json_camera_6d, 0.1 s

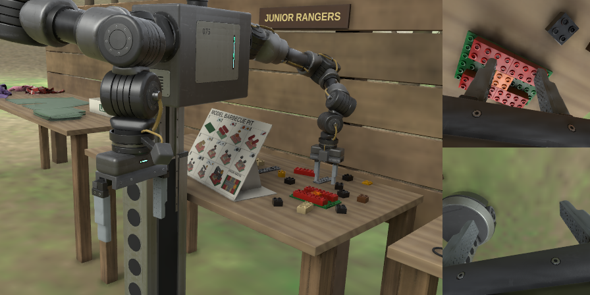R -144 121 722, -3 97 23, -58 17 -80, 110. L 378 115 1604, -3 97 23, 84 15 -52, 52. Base. Camera 541, 3 -97 -23
{"right": {"position": [-0.144, 0.121, 0.722], "rotation": [0.814, 0.162, -0.558, -0.580, 0.172, -0.796], "gripper": 0.110}, "left": {"position": [0.378, 0.115, 1.604], "rotation": [0.544, -0.177, 0.820, 0.838, 0.150, -0.524], "gripper": 0.052}, "base": [0.000, 0.000, 0.000]}

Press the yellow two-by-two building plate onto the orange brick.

{"right": {"position": [-0.143, 0.120, 0.723], "rotation": [0.814, 0.162, -0.558, -0.580, 0.171, -0.796], "gripper": 0.110}, "left": {"position": [0.427, 0.106, 1.642], "rotation": [0.292, -0.213, 0.932, 0.956, 0.095, -0.278], "gripper": 0.052}, "base": [0.000, 0.000, 0.000]}
